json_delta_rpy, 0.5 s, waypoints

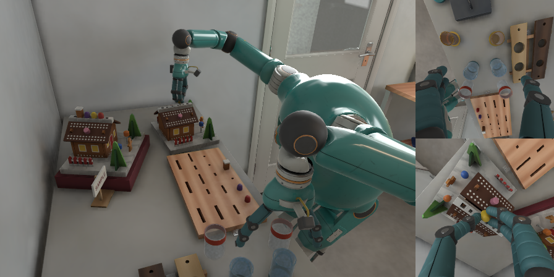R 505 -279 166, 5 9 -100, 47 88 10, 8, tips 0 -14 145, 12 10 146, -12 12 146. L 377 492 194, 1 0 -100, 100 -7 1, 126, tips 0 75 145, 12 -74 147, -12 -74 147. Base. Camera 589 865 652, -15 -85 -51, -99 16 3

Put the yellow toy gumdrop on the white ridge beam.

{"right": {"position": {"x": 8.5, "y": -18.9, "z": -6.5}, "rotation": {"roll": -0.3, "pitch": -0.2, "yaw": 0.0}, "grip": 0.00, "thumb": {"thumb_x": 0.0, "thumb_y": 9.7, "thumb_z": -3.8}, "index": {"index_x": 0.0, "index_y": -7.3, "index_z": -2.9}, "middle": {"middle_x": 0.0, "middle_y": -8.8, "middle_z": -3.3}}, "left": {"position": {"x": -0.4, "y": 0.0, "z": -0.2}, "rotation": {"roll": 0.3, "pitch": -0.1, "yaw": -0.2}}, "base": {"forward": 0.1, "left": -0.1, "turn_left": 0.0}}
